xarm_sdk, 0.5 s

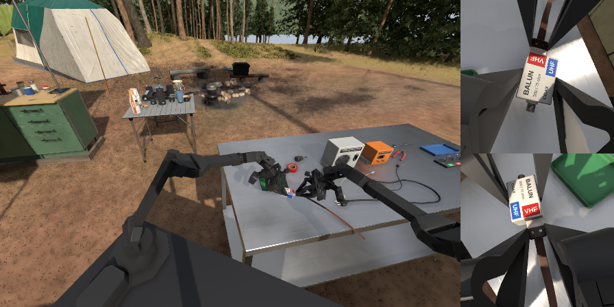R 487 -32 93, -4 60 -80, 100 6 0, 19. L 478 22 91, 3 -64 -77, -100 -6 0, 34. Camera -125 34 674, 76 31 -57, 38 -92 0
right.set_servo_cartesian([486.8, -32.4, 92.9, -179.7, -36.8, 93.2])
right.set_gripper_position(242)
left.set_servo_cartesian([477.5, 21.9, 90.5, 179.6, -39.9, -86.4])
left.set_gripper_position(443)

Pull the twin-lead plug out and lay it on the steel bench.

right.set_servo_cartesian([476.9, -46.6, 94.9, -179.2, -37.2, 94.1])
right.set_gripper_position(184)
left.set_servo_cartesian([467.6, 11.9, 92.2, 179.3, -40.5, -87.4])
left.set_gripper_position(386)
